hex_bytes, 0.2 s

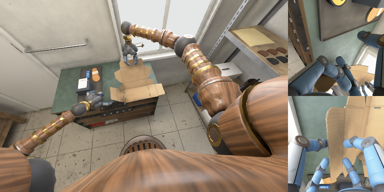R -113 638 730, 0 100 0, -54 1 -84, 59, tips 0 -39 179, 39 0 179, 0 39 179, -39 0 179. L -371 771 434, 10 69 72, -87 -28 40, 159, tips 0 83 179, -26 0 114, 0 -96 179, -13 0 179. Base. Camera 840, 0 87 50, 100 0 0

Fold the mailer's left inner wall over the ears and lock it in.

8CC8CD799800800800BD180080D8007E68008008007E480181A8008008028038058008008002EE800800800800800800800800800800800800800800800
